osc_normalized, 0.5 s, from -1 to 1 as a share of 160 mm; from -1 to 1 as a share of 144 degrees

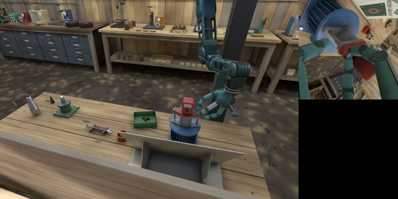R -13 407 202, 68 18 -71, 69 19 70, 35, tips 0 -47 153, 12 7 153, -14 8 153. Base. Camera 3 1066 692, 29 -78 -56, -94 -34 -1

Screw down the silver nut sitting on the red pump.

[0.007, 0.042, 0.002, 0.001, 0.001, -0.281, 0.76, 0.000, 0.000, 0.000, -0.008, -0.005, -0.008, 0.032, -0.019, -0.017, 0.000, 0.000, 0.000]
